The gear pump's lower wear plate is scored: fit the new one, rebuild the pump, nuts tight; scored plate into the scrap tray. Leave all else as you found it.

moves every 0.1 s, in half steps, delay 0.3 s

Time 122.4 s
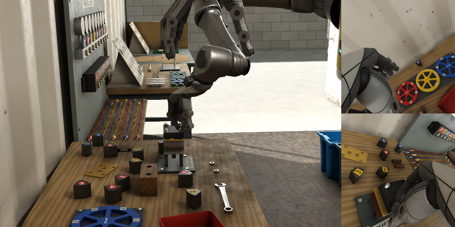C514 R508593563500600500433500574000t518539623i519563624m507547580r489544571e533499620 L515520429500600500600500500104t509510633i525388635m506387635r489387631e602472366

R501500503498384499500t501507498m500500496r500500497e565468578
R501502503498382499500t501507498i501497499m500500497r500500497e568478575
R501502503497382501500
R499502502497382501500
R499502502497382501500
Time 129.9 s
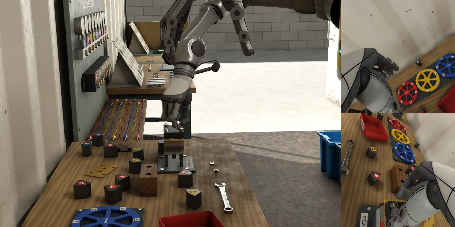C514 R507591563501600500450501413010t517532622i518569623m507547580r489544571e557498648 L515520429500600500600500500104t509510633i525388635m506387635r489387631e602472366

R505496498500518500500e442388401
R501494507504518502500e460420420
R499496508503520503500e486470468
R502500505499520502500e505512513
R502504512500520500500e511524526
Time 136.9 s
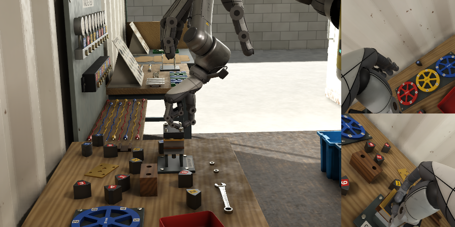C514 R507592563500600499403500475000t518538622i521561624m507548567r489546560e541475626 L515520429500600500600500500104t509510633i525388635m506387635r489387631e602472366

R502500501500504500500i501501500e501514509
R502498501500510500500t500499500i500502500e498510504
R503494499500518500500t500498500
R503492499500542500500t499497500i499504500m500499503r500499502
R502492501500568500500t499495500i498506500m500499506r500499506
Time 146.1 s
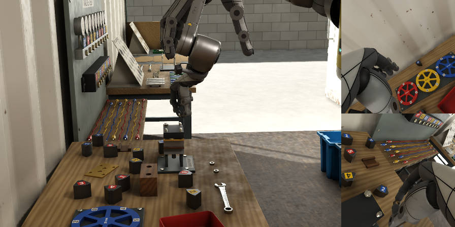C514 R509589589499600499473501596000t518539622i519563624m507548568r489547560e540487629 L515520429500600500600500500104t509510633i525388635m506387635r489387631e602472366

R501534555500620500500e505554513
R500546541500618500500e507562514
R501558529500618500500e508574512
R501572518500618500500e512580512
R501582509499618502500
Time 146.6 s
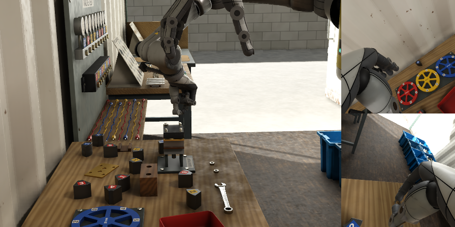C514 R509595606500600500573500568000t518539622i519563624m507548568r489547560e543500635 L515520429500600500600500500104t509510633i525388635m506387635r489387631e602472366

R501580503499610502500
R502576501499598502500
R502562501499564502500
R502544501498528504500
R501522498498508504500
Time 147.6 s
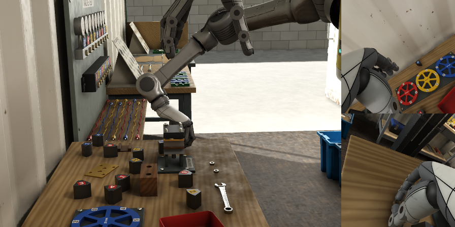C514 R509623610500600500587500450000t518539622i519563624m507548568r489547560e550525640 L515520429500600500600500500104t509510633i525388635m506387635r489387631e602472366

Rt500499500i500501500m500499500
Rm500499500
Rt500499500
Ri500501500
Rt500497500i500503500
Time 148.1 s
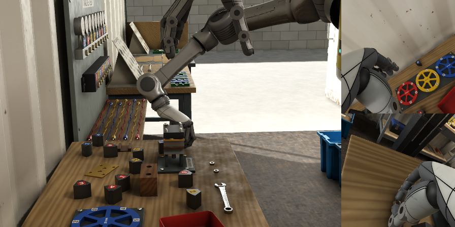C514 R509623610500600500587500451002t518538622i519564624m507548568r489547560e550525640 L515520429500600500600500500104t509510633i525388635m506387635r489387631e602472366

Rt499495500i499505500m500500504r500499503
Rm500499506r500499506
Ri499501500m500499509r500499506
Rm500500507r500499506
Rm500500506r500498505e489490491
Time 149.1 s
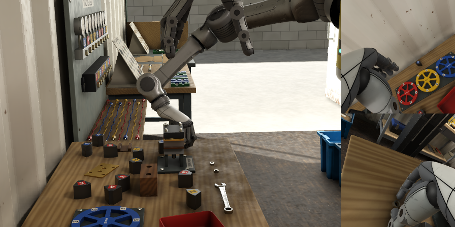C514 R509623610500600500587500451009t517532622i518569624m507546579r489544570e548521638 L515520429500600500600500500104t509510633i525388635m506387635r489387631e602473366

R503446499500546500500
R502430501500582500500e555448559
R502420501499606502500
R501416503499616502500
R500422496497620501500
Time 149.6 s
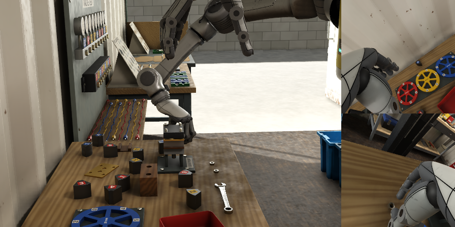C514 R509615609500600501573500432009t517532622i518569624m507546580r489543571e553511645 L515520429500600500600500500104t509510633i525388635m506387635r489387631e602472366

R496432485497620501500
R492444473497620501500
R488454462499620502500e537432509
R484466452499614502500e489416480
R482476445497602503500e446410453
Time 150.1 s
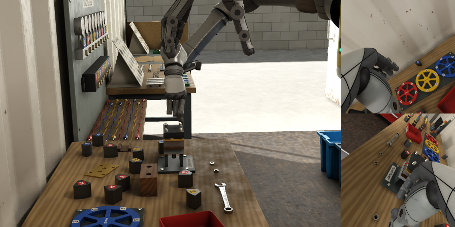C514 R508596608501600501477501403009t517532622i518569624m507546580r489543571e576495660 L515520429500600500600500500104t509510633i525388635m506387635r489387631e602472366

R479480443497596503500e428424441
R476488440498602504500e419466439
R479498437504612500500e412520442
R482500429504614500500e405564442
R488504432505608498500e401578431
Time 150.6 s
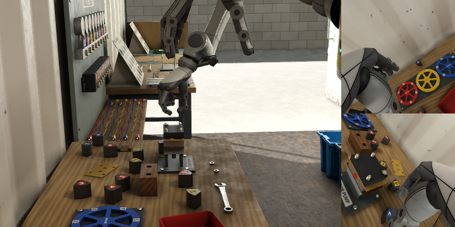C514 R503589595500600498411499455009t517532622i518569624m507546580r489543571e568478652 L515520429500600500600500501104t509510633i525388635m506387635r489387631e602472366

R492514447503580499500e418568432
R495522465502546501500
R498518484502520501500
R502506496502506501500
hold
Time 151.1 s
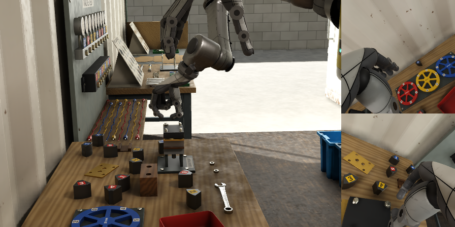C514 R497591579501600499412501548009t517532622i518569624m507546580r489543571e545491636 L515520429500600500600500500104t509510633i525388635m506387635r489387631e602473367

hold
hold
hold
hold
R500500500
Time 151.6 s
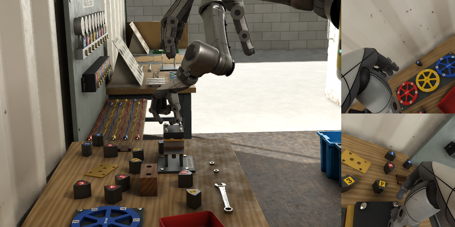C514 R497593578500600500415500553009t517532622i518569624m507546580r489543571e543492634 L515520429500600500600500500104t509510633i525388635m506387635r489387631e602472366

hold
hold
hold
R501496503500498500500t501504500i501496500
R503496503t501505500i501494500
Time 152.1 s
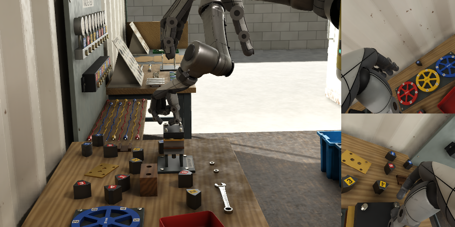C514 R497593578500600500415500552009t517532622i518569624m507546580r489543571e543492634 L515520429500600500600500500104t509510633i525388635m506387635r489387631e602472366

R503498503500496500500t501505500
Rt501505500i500494500
R502498501500496500500t501505500i500494500
R502498501499494502500t501505500i501494500
R502498501499492502500t500502499i500498499
R503500503500486500500t501506497i501494496m500500499r500500499
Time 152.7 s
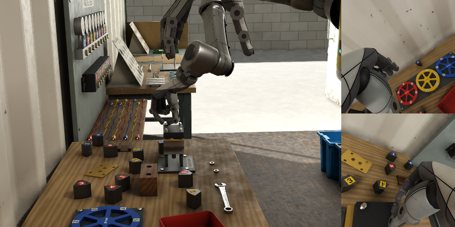C514 R497593578500600500413500550000t518539623i519561625m507546580r489543571e544492635 L515520429500600500600500500104t509510633i525388635m506387635r489387631e602472366

R501502503500468500500t501506497m500500498r500500498
R501500503500448500500t501509497i502491496m500500497r500500497e529492530
R501500503500424500500t501510497m500500497
R499502502500404500500t501511497i501490496m500500497r500501498e548484545
R499504502498390499500t501512496i501490495r500501498
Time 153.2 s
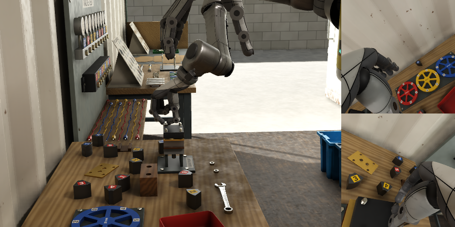C514 R497593578500600500404500528000t518538623i519561624m507547578r490543569e548491639 L515520429500600500600500500104t509510633i525388635m506387635r489387631e602472366

R501504503498384499500e530482522
R501504503499382502500t502514495i502489494m500501498r500500498
R499504502500382500500
R499504502500382500500t502515494i503487493
R500504500498382499500t502516494m500500499e454514461
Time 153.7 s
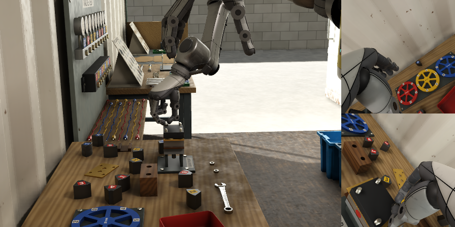C514 R496593578500600500416500446000t518538623i519560625m507547575r489544566e556487647 L516520429500600500600500500104t509510633i525388635m506387635r489387631e602472366

R500504500498382499500t502517494i502486493m500500499r500501499e451542462
R502504501501382498500t502518493i501486492
R501504503502382501500
R500504500502382501500t502518492i503483490m500500499r500500499
R503504499503382499500t503518492i501482490m500500498e439542419
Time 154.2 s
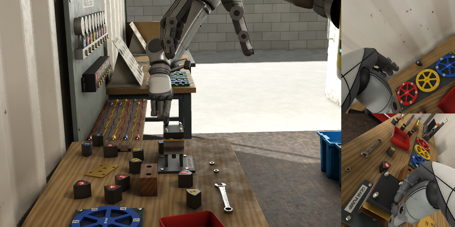C514 R497593577500600499507499400000t518538623i519560625m507548573r489545565e549488640 L515520429500600500600500500104t509510633i525388635m506387635r489387631e602472366

R502504501503382499500t503519492i501481489r500500499
R502504501500384500500t503520491r500500499
R502504501500382500500t503521491i504480488m500500499
R502504501502380501500t503522490i504479488r499501499e463484414
R502504501502382501500t503522490i504479487m500501499
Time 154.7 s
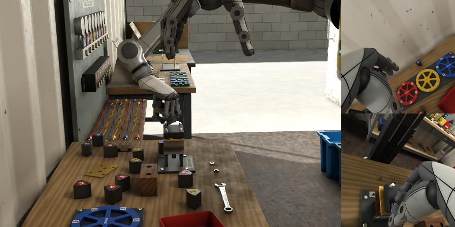C514 R497592577500600500590500457000t518539623i519561625m507548571r489545563e534495622 L515520429500600500600500500104t509510633i525388635m506387635r489387631e602472366

R502504501502382501500t503523489i504478486m500501499r500501499
R501504503500382500500t504523489i504477486r500500499e489480460
R501504503500380500500t504524488i504476485m500500499
R501504503500382500500t504525488m500500499r500500499
R501504503502382501500t504525488m500500499
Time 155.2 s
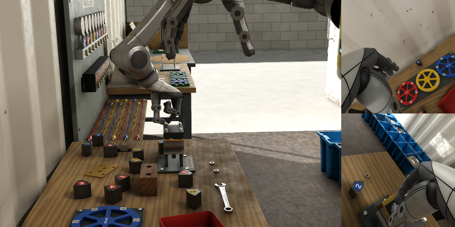C514 R497592577500600500574500567000t518539623i519561625m507549569r489546562e526488603 L515520429500600500600500500104t509510633i525388635m506387635r489387631e602472366

R501504503502382501500t504525488
R501504503501382498500t504525488e514472523
R501504503501380498500t504525488
R501504503501382498500t504525488e525480552
R499504502500382500500t504525488i505477485e534488573
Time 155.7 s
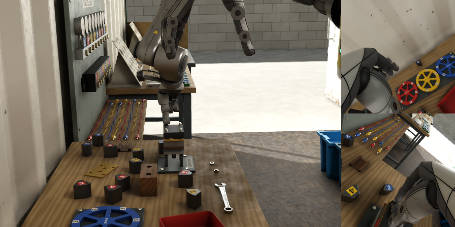C514 R497592578499600500477500597000t518539623i519561625m507549568r489546561e528478602 L515520428500600500600500500104t509510633i525388635m506387635r489387631e602472366

R499504502498382499500t504525488e544494586
R501504503498382499500e556506602
R502504501500382500500e566520611
R501504503500388500500t504525488e566528600
R501504503499428502500t504525488e543522562
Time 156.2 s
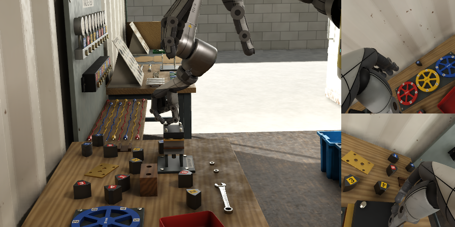C514 R497592578500600499404500528000t518539623i519561625m507549568r489546561e539474622 L515520429500600500600500500104t509510633i525388635m506387635r489387631e602472366

R501504503499472502500t504525488
Rt504525488
Rt504525488
R502500501500500500500t504525488
Rt504525488
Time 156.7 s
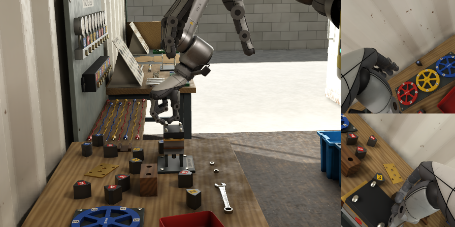C514 R497592578500600500403500474000t518539623i519560625m507549568r489546561e548477636 L515520429500600500600500501104t509510633i525388635m506387635r489387631e602472366

Rt504525488
Rt504525488
R502498501t504525488
Rt504525488
Rt504525488
Rt504525488
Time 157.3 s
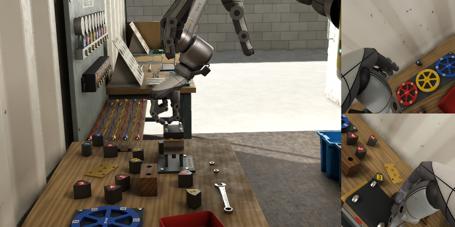C514 R497592578500600500403500474000t518539623i519560625m507549568r489546561e548477636 L515520429500600500600500500104t509510633i525388635m506387635r489387631e602472366

Rt504525488
Rt504525488e492492488
Rt504525488e481478468
Rt504525488e477468457
Rt503521491i504481489e478466456
R502502501500498500500t501508497i501492496e481478463
R501504503500496500500t500499500i500501500e486490477
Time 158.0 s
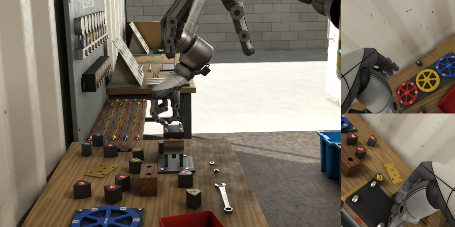C514 R497592578500600500403500474000t518539623i519560625m507549568r489546561e546473631 L515520429500600500600500500104t509510633i525388635m506387635r489387631e602472366

R501504503500498500500e489500485
R501504503500504500500t500499500i500502500
R503500503500510500500t500499500
R504496502500516500500t499497500i499504500
R504494500500538500500t499494500i499507500m500499503r500499503
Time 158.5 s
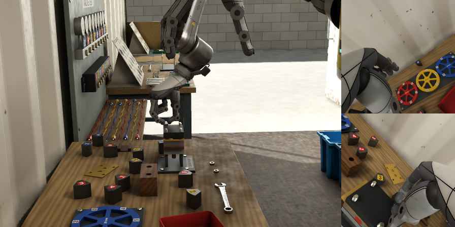C514 R496593578500600500403500474001t517538623i519561625m507549568r489546561e543469626 L515520429500600500600500500104t509510633i525388635m506387635r489387631e602472366

R504492500500566500500t499494499i499507499m500499506r500499505e479514478
R503494499500590500500t500497499i500504499m500500506r500498507e465522459
R503498499502608501500t500500499m499500507r500499506
R503500499503616499500m499500506r500499505e451538437
R503500499503618499500
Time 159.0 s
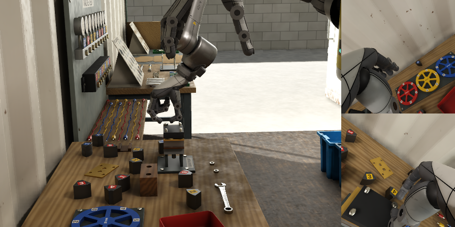C514 R497591578500600499402500519011t517531623i518569624m507548574r489545566e540472623 L515520429500600500600500500104t509510633i525388635m506387635r489387631e602472366

R503500499500616500500i500499500m500500502e461542444
R504500500500616500500
R504498500500618500500m500500501r500500501
R503498499501618498500
R500500500501618498500e486552483
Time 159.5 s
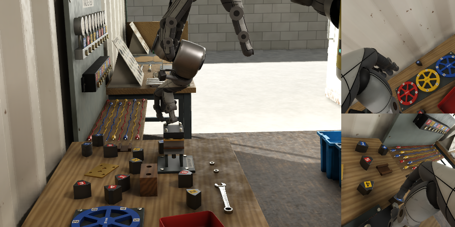C514 R497591578499600500468500595010t517532622i518569624m507547579r489544571e530482610 L515520429500600500600500500104t509510633i525388635m506387635r489387631e602472366

R500500500500618500500
R500500500499616502500
R501500503497616501500
R501500503497616501500
R500500504498618499500e516538539
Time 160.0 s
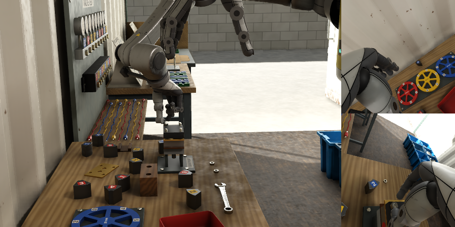C514 R497591577500600501568499573010t517532622i518569624m507547580r489544572e527494608 L515520429500600500600500500104t509510633i525388635m506387635r489387631e602472366

R498500504498618499500
R498500504497618501500
R501500503499618502500
R502498505499618502500
R500498504498618504500
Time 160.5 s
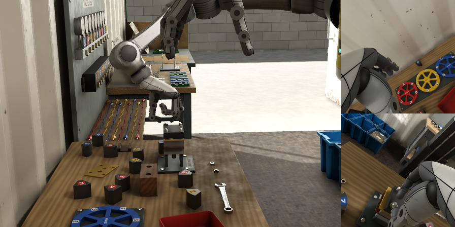C514 R497591577501600501599499487010t517532622i518569624m507547580r489544572e531502616 L515520429500600500600500500104t509510633i525388635m506387635r489387631e602472366

R500498504497618503500e568490586
R500498504497618503500
R500498504498618504500
R503498503499618502500
R503498503498616504500
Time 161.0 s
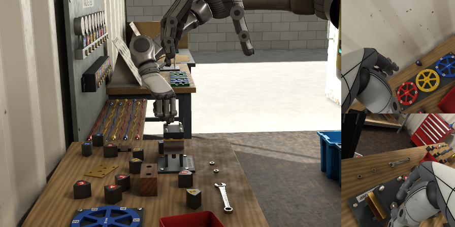C514 R496591577501600501537501407010t517532622i518569624m507547580r489544572e545503638 L515520429500600500600500500104t509510633i525388635m506387635r489387631e602472366

R502498501498608504500
R502496496498596504500
R502494494498586504500e452390429
R501492498498578504500e457418434
R501496507503576503500e470460454
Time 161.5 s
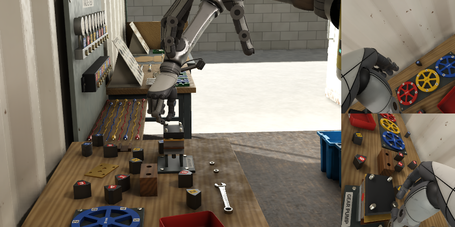C514 R496592578502600500440501420010t517532622i518569624m507547580r489544572e558491648 L515520429500600500600500501104t509510633i525388635m506387635r489387631e602472366

R503500508504578502500e478496475
R505500509504592502500e479528489
R506502507504606502500e474560495
R507504505504614500500e467590490
R508506501503616497500e453580467
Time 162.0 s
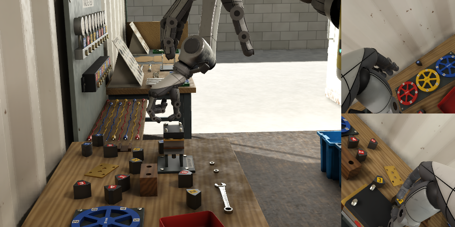C514 R496591577500600498402500481010t517532622i518569624m507547580r489544572e549475636 L515520429500600500600500500104t509510633i525388635m506387635r489387631e602472366

R508506501503604499500e447548445
R505504498504584500500
R505502498504550500500
hold
hold
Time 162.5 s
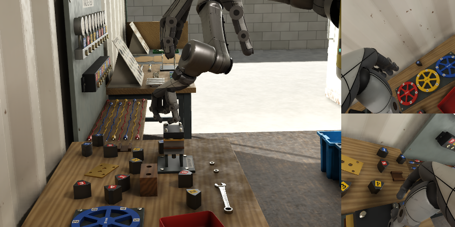C514 R497593578500600498434501575010t517532622i518569624m507547580r489544572e539492629 L515520429500600500600500500104t509510633i525388635m506387635r489387631e602472366

hold
hold
hold
R501502503502498501500t500503500i500496500
R501502503502494501500t501505500i500495500
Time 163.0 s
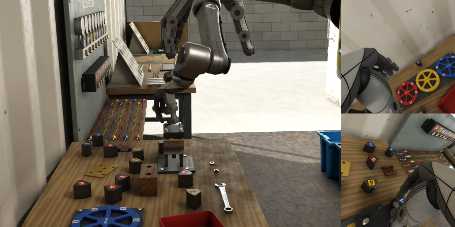C514 R497592578500600500440500580010t517532622i518569624m507547580r489544572e537492626 L515520429500600500600500500104t509510633i525388635m506387635r489387631e602472366

R501502503500492500500i501495500
R503500503500492500500t501505500i501495500
R503500503500490500500t501505500i501495500
R502500501500484500500t500501500i500495500
R501502503500460500500t500501500i500498499
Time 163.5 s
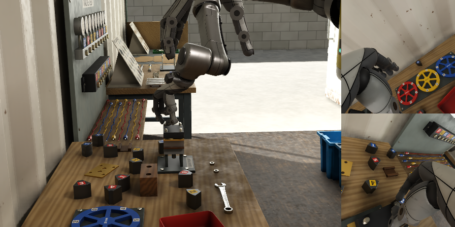C514 R497593578500600501436499577002t517537622i519564624m507547580r489544572e538493627 L515520429500600500600500500104t509510633i525388635m506387635r489387631e602472366

R501504503500432500500t500505498i500494497m500500499r500500498e532490542
R501502503498406499500i501495497m500500497r500500497
R503502503498392499500t501506498r500500497e569498577
R502502505497384501500t501507498m500500497r500500497
R500502504497382501500
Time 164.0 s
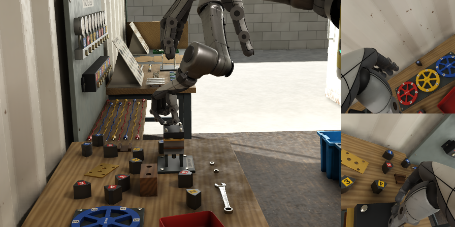C514 R496593578500600501408500540001t517537622i519561624m507547579r489544570e544491635 L515520429500600500600500500104t509510633i525388635m506387635r489387631e602472366

R501500503497382501500m500500498
R501502503498382499500
R499502502498384499500
R499500502498384499500e466490468
R499500502498382499500
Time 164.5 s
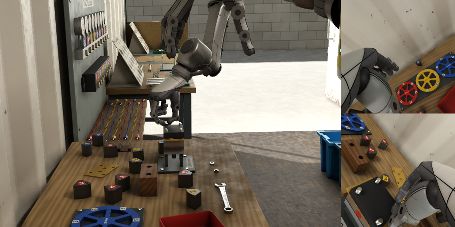C514 R496593578500600501420500440000t518538622i519561623m507547575r489544567e557487647 L515520429500600500600500500104t509510633i525388635m506387635r489387631e602472366

R499502502498382499500e450532459
R501502503499384497500
R502502501501384498500e437544438
R502504501503384499500
R502504501503382499500
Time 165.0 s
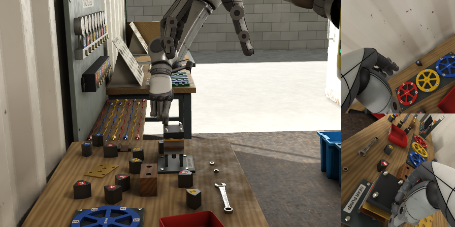C514 R496593578499600499513499401000t518539622i519562623m507547575r489544567e547489638 L515520429500600500600500500104t509510633i525388635m506387635r489387631e602473366

R502504501503382499500
R502504501503384499500
R504504502503382499500
R503504503503382499500e463508423
R503504503503384499500
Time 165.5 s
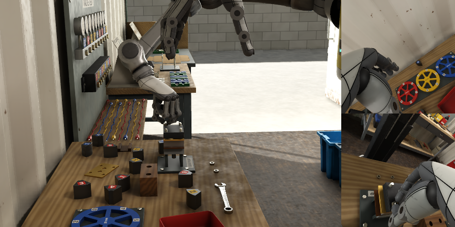C514 R496593577499600499593500462000t518539622i519562623m507547575r489544567e532495618 L515520429500600500600500500104t509510633i525388635m506387635r489387631e602472366

R503504503503384499500
R503504503502382501500
R501504503500382500500
R500502504501384498500
R500502504503384499500e501454472
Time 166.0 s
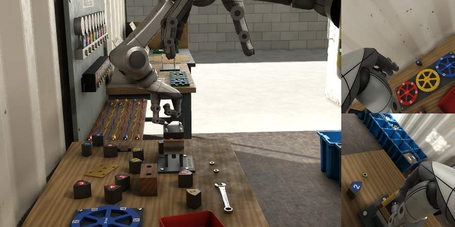C514 R497593577500600500584500554000t518539622i519562623m507547575r489544567e527492605 L515520429500600500600500500104t509510633i525388635m506387635r489387631e602472366

R500504504502382501500e507464499
R501502503500382500500t500506498i500497500r500501499
R500502504500384500500
R501504503500382500500e523478547
R501504503500382500500
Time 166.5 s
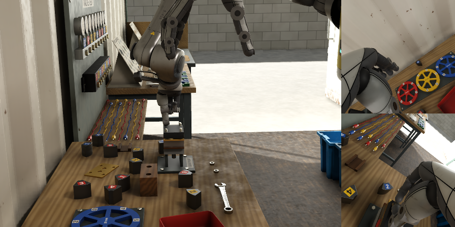C514 R497593578500600501484500599000t518538622i519561623m507547575r489544567e528479602 L515520428500600500600500500104t509510633i525388635m506387635r489387631e602472366

R501504503498382499500e541494587
R501502503498384499500e551502600
R501502503497386501500e564518615
R504500502499396502500e566524605
R503500503499416502500e554524577
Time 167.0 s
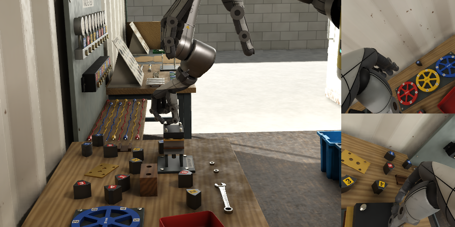C514 R497593578501600500406500535000t518538622i519561623m507547575r489545566e537474620 L515520429500600500600500500104t509510633i525388635m506387635r489387631e602472366

R501500503497450501500
R501500503497480501500e511508515
hold
hold
hold
